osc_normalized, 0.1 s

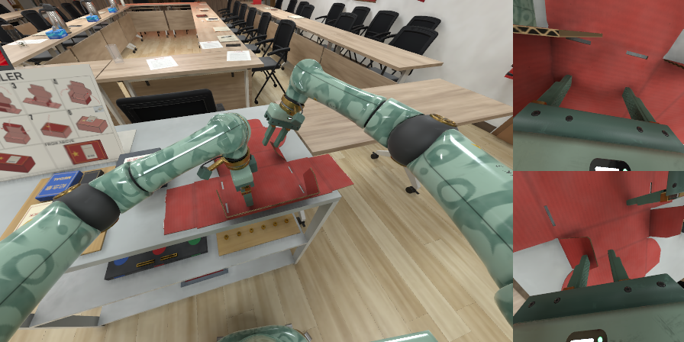R 661 -120 68, -6 39 -92, -14 91 39, 35. L 521 -16 16, 2 -11 -99, 99 16 0, 94. Base. Head -8 48. Camera 214 -11 436, 66 -9 -75, -13 -99 0

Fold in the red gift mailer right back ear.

[-0.005, 0.041, -0.065, -0.078, -0.011, -0.001, 0.37, 0.000, 0.000, 0.000, 0.000, 0.000, 0.000, -0.71, 0.000, 0.000, 0.000, 0.000, 0.000]
